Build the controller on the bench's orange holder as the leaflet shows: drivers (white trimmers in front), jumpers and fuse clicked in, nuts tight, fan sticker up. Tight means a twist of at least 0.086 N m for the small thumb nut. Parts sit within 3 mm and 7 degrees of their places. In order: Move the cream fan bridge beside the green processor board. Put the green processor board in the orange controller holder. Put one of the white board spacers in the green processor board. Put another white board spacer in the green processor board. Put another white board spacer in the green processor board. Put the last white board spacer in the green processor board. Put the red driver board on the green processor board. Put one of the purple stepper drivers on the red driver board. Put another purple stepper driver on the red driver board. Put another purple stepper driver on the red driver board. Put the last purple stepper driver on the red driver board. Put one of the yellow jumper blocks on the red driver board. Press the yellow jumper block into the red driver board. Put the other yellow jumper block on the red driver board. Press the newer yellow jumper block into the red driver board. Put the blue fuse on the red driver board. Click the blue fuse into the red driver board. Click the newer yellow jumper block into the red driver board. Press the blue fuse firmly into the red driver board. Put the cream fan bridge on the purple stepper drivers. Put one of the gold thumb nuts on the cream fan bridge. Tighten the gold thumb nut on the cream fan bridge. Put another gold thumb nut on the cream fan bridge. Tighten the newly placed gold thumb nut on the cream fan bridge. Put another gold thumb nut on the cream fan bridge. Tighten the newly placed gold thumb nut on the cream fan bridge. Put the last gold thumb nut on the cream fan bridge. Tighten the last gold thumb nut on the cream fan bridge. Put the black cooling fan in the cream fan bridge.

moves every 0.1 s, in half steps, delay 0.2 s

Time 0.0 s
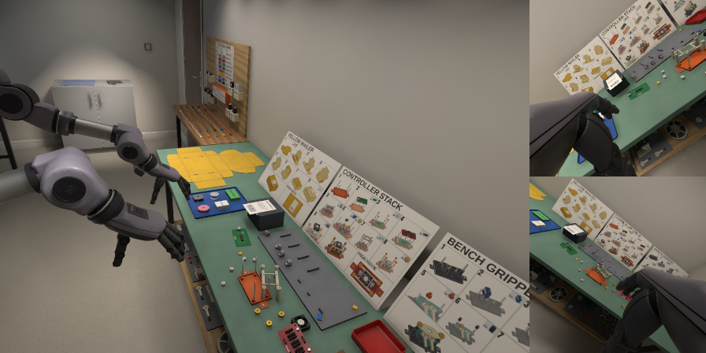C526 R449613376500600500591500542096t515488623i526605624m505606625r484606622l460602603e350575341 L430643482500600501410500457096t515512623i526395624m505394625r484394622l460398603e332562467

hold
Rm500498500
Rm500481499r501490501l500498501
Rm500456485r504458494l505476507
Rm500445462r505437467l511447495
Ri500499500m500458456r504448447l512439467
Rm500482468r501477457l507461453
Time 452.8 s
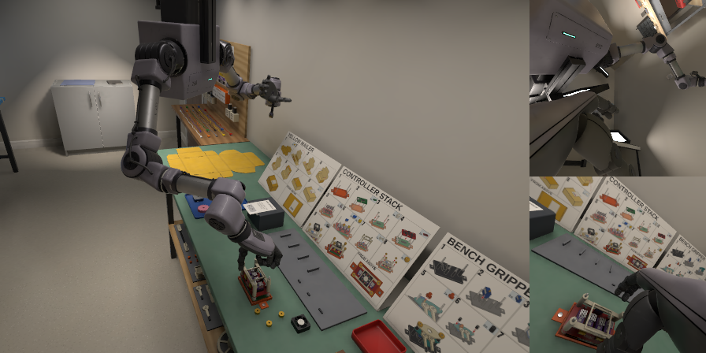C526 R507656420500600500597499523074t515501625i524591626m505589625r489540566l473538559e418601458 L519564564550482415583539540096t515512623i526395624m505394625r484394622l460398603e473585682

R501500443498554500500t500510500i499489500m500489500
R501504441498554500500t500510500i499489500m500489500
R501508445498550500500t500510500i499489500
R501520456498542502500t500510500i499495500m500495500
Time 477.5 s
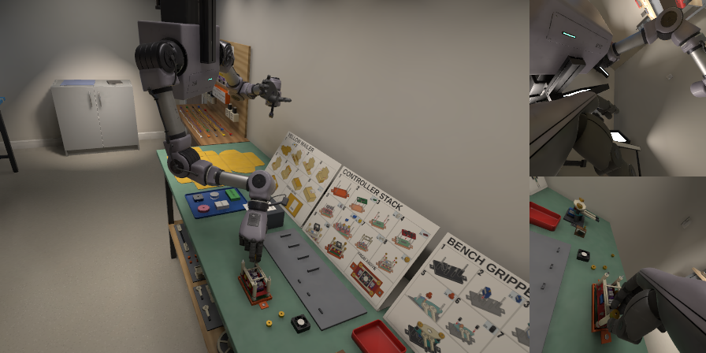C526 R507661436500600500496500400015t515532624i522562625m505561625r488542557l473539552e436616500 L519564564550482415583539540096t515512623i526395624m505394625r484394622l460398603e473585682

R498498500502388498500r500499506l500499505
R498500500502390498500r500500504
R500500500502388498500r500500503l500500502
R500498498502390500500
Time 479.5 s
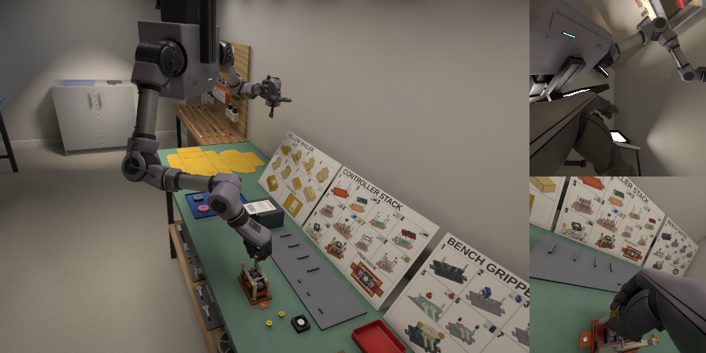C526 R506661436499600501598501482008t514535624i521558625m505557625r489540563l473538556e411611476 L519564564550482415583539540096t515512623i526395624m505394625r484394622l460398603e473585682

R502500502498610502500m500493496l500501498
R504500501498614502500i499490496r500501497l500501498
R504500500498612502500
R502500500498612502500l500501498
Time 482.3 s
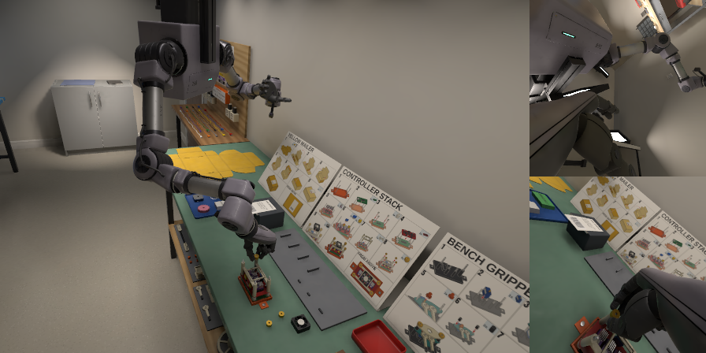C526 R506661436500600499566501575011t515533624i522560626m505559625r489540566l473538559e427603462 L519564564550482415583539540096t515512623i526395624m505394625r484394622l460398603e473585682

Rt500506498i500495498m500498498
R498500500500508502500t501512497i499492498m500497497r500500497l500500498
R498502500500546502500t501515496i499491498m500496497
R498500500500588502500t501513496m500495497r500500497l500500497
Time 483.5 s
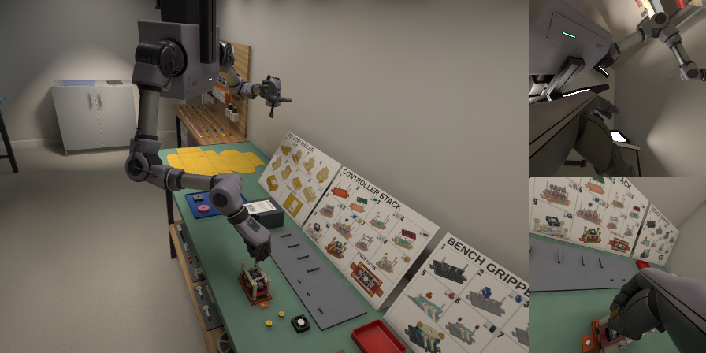C526 R506661437500600501592501460006t515535624i521557626m505556625r488541559l473538554e412614482 L519564564550482415583539540096t515512623i526395624m505394625r484394622l460398603e473585682

R502502500498612502500r500501499l500501498
R500500500498612502500
R500500500498614502500
R500500500498612502500t502513496i499492497m500494497r500501500l500501500
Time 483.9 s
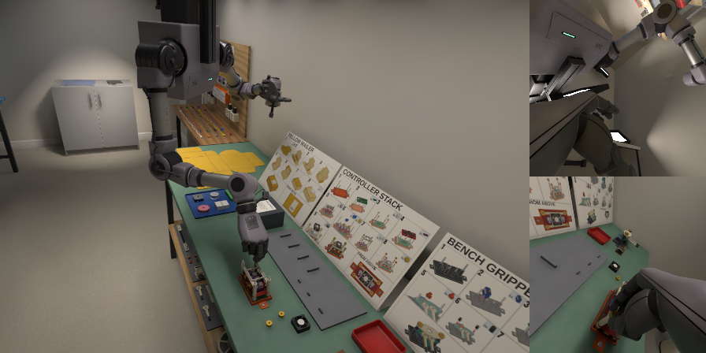C526 R507661436501600501535501406006t514535624i521557626m505556625r488541556l473539552e426618497 L519564564550482415583539540096t515512623i526395624m505394625r484394622l460398603e473585682

R500500500499614504500t501505499i500498499m500498499r500500501l500500501
R500500500500602504500t501500500i500501500m500501500r500499500
R500500502500562504500t501500500r500499500
R498500502500512502500t502500499i500501500
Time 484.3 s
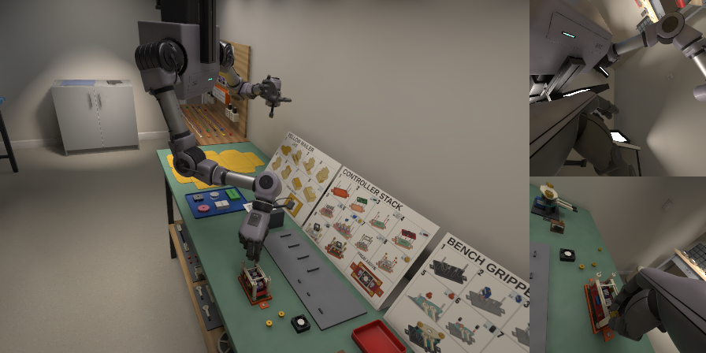C526 R507661436501600500454500411007t513534624i521556625m505557625r488543556l472540551e446613498 L519564564550482415583539540096t515512623i526395624m505394625r484394622l460398603e473585682

R499502504502458502500t501500499i500501500m500500499
R500502504502416502500t500498499i500503500m500502499
R499502504500396500500t500496500i500505500m500504499
R498500502500388498500
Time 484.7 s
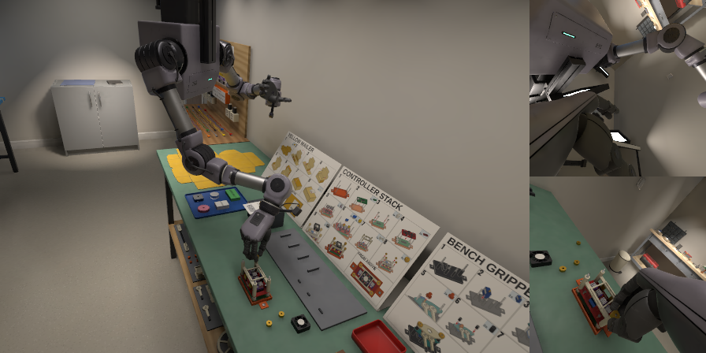C526 R507661436500600500442500419011t515532624i521559626m505559626r488542556l472539552e450611497 L519564564550482415583539540096t515512623i526395624m505394625r484394622l460398603e473585682

R498498500500388498500t500499500m500502500
R500498498500388498500t500501501r500499505l500499503
R500498500500386498500r500498506l500499505
R498498500500388498500r500499507
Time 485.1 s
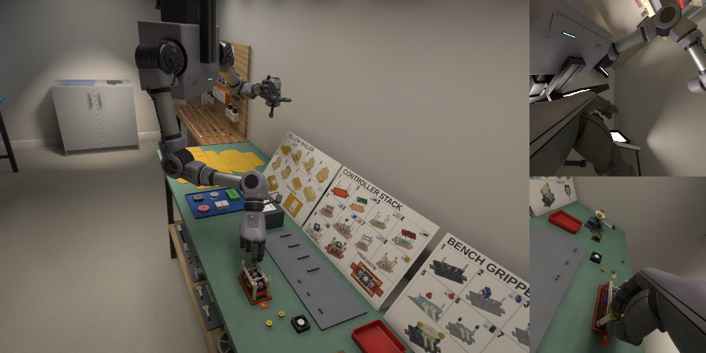C526 R507661437499600501517501401019t514529624i522563626m505562625r488542556l472539552e431617499 L519564564550482415583539540096t515512623i526395624m505394625r484394622l460398603e473585682

R498498500500386498500i500499500r500500505l500499504
R498498498500388498500l500499503
R500498498502388498500r500500502
R500498498502388500500t501504500i500497500m500499501
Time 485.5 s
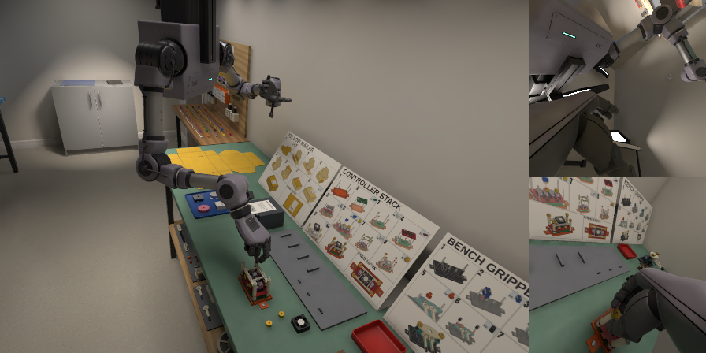C526 R506661437499600500585501447018t514530625i522563626m505563625r489540564l473538557e414616487 L519564564550482415583539540096t515512623i526395624m505394625r484394622l460398603e473585682

R500496498502386500500t501507500i499493500m500496501l500500501
R500496498504394498500t500507499
R502496500504430498500t500507499i500497499m500494499
R502496500t500505499i500496499m500498499
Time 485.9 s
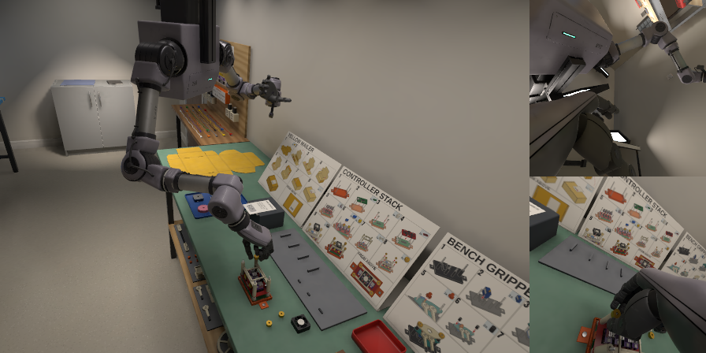C526 R506661437498600499597502526013t515533625i522560626m505561626r489540566l473538559e413607468 L519564564550482415583539540096t515512623i526395624m505394625r484394622l460398603e473585682

Rt501512497i499493498m500496498r500500499l500500498
Rt501515494i499492497m500495497r500500497
Rt501515495l500500497
Rt501515495i499492497m500493497r500500497
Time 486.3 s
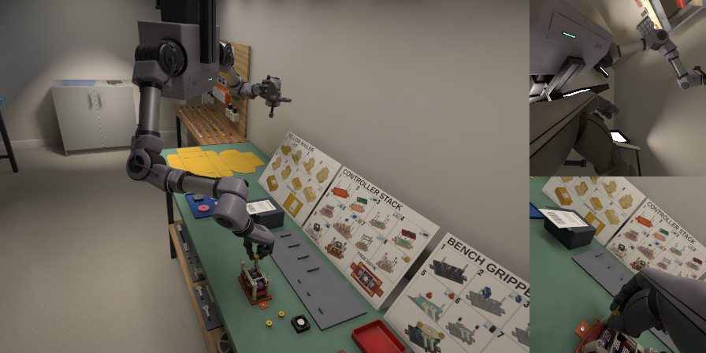C526 R506661437500600500584500554008t515535625i521557626m505559626r489540565l473538559e419605463 L519564564550482415583539540096t515512623i526395624m505394625r484394622l460398603e473585682

Rr500500497l500500498
R504496500m500494498l500500498
Rr500500497l500500498
hold
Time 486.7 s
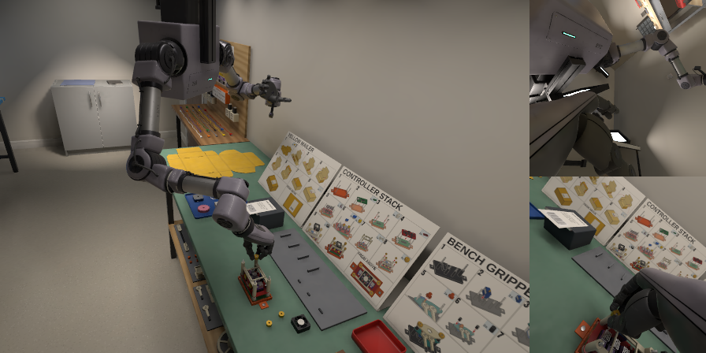C526 R506661437500600500585500553007t515536625i521557626m505558625r489540562l473538556e419605463 L519564564550482415583539540096t515512623i526395624m505394625r484394622l460398603e473585682

Rt501517494i499491497m500494497r500501497l500501498
Rt501519493m500493497l500501498
R502498500500516500500t503527489i499487495m500489495l500501498
R502498500500544500500t503528488i499486494m500489494r500501499l500501498
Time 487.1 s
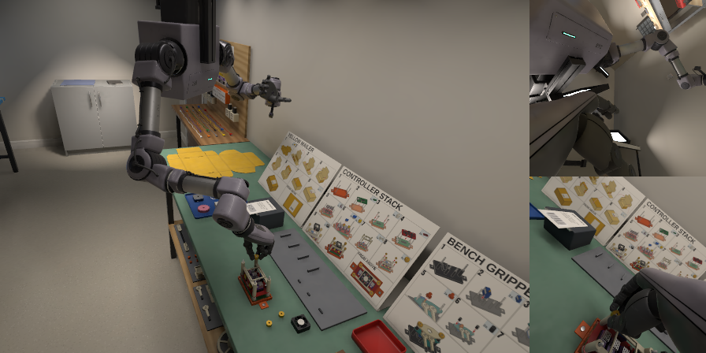C526 R506661437499600500585500553007t515535625i521557626m505558625r489540558l473538554e419605463 L519564564550482415583539540096t515512623i526395624m505394625r484394622l460398603e473585682

R504498500500564498500t503528488m500489494
R504498500500572498500t504525490i499488495m500490495r500501499l500501499
R504498500498572500500t505522492i499490497m500491496r500501499l500501499
R504498498498572500500t507525490i499489496m500489495
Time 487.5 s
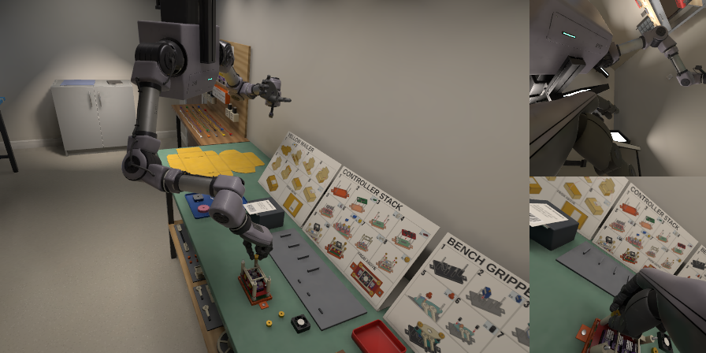C526 R506661437499600501596500528006t513536625i521555625m505558625r488542557l472539552e414607467 L519564564550482415583539540096t515512623i526395624m505394625r484394622l460398603e473585682

R504498498498574498500t508528489m500488494
R503498496498572500500t506529488i499490496m500486494
R501498494498572500500m500486493
R501498494496574502500t504527488m500485492
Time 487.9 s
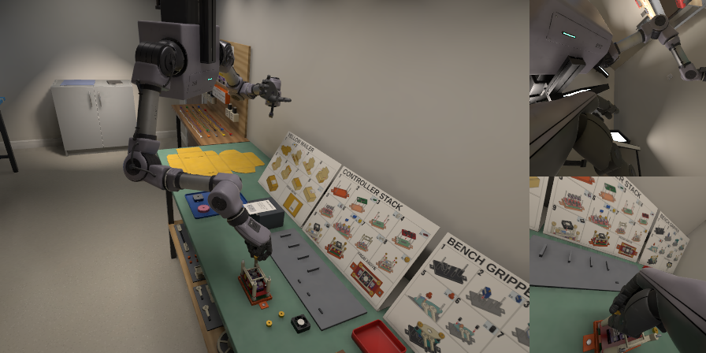C526 R507661437500600501597500475004t515537625i521552625m505559626r488543556l472540551e411612478 L519564564550482415583539540096t515512623i526395624m505394625r484394622l460398603e473585682

R501498494496574502500
R499498494498572502500
R499498492498574502500i500495498m500483492
R495500493498574502500t500520491i499493497
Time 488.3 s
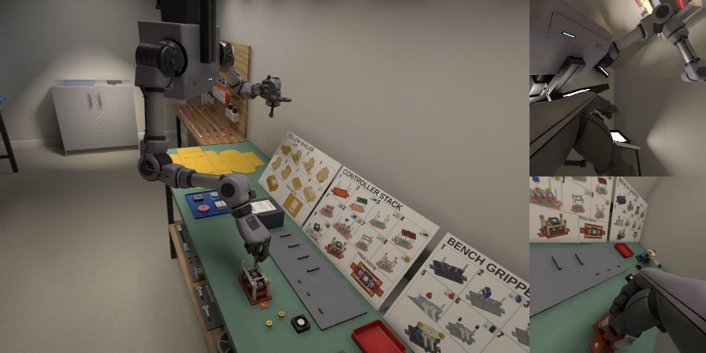C526 R507661438500600501570500429003t515538624i521551624m505560626r488543556l472540551e417617492 L519564564550482415583539540096t515512623i526395624m505394625r484394622l460398603e473585682

R493500493499574504500
R490504497499572506500t500517491m500486493
R488504499499574506500
R488506501500574504500t500518491i499488495
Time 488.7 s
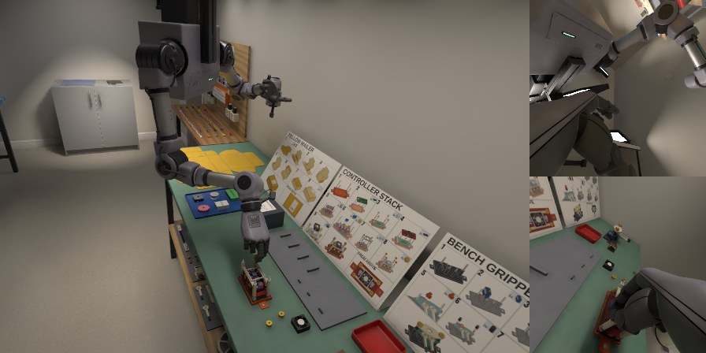C526 R509660436502600501524500403000t519546622i521552625m505559626r488543556l472540551e429617499 L519564564550482415583539540096t515512623i526395624m505394625r484394622l460398603e473585682

R488506501500574504500
R488506503502572504500
R487506506502558504500
R489506507501528506500
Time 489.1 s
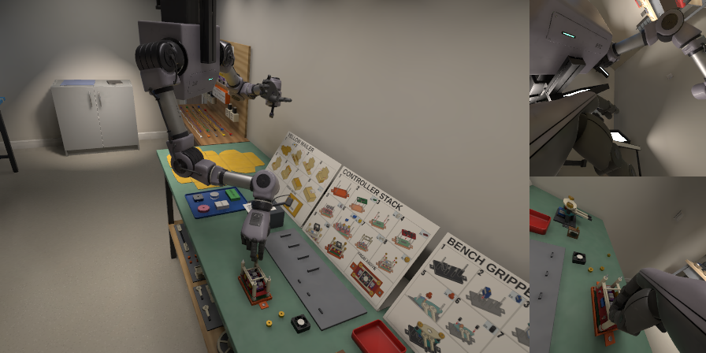C526 R509660435502600499471500404000t517544623i521553625m505559626r488543556l472540551e443614500 L519564563550482415583539540096t515512623i526395624m505394625r484394622l460398603e473585682

hold
R491506507502502504500
hold
hold
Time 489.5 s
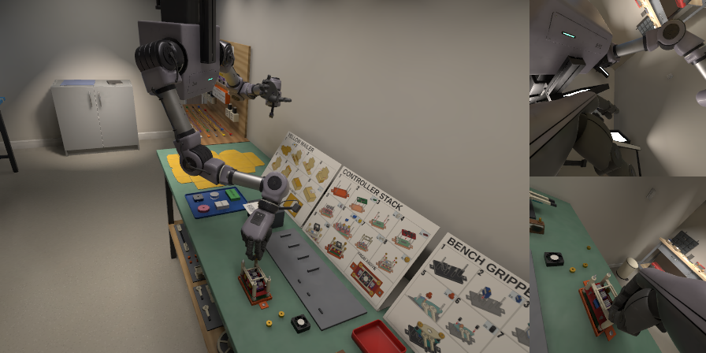C526 R508660435501600499447499415000t518543623i521552625m505560626r488543556l472540551e449612498 L519564563550482415583539540096t515512623i526395624m505394625r484394622l460398603e473585682

Rt500511496i500494498m500492497
Rt500499500i500499500m500499500
Ri500501500m500501500
hold
Rt499499500i500501500m500501500
Rt499498500i500501499
